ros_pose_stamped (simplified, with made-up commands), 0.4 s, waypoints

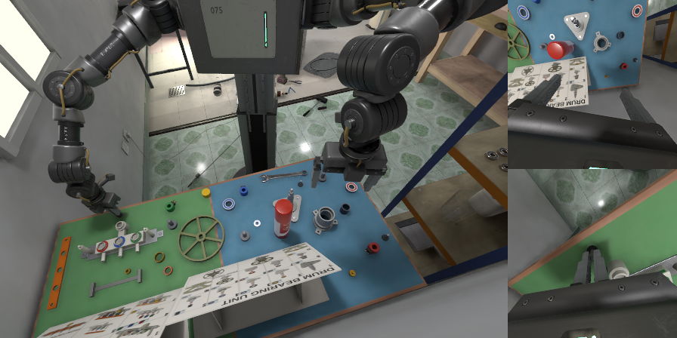R 541 -507 36, 0 0 -100, -4 100 0, 7. L 564 288 384, 0 0 -100, 0 100 0, 110. Base. Camera 870 148 852, -58 -12 -81, -12 99 -6
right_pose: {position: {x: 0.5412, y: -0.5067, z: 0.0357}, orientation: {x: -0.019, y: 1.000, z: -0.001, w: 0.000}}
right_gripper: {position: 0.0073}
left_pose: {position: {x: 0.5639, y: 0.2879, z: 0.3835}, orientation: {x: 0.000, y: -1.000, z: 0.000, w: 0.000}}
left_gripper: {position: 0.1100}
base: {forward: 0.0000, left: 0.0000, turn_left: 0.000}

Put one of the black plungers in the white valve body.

right_pose: {position: {x: 0.5561, y: -0.4861, z: 0.0839}, orientation: {x: -0.019, y: 1.000, z: -0.001, w: 0.000}}
right_gripper: {position: 0.0004}
left_pose: {position: {x: 0.5639, y: 0.2881, z: 0.3836}, orientation: {x: 0.000, y: -1.000, z: 0.000, w: 0.000}}
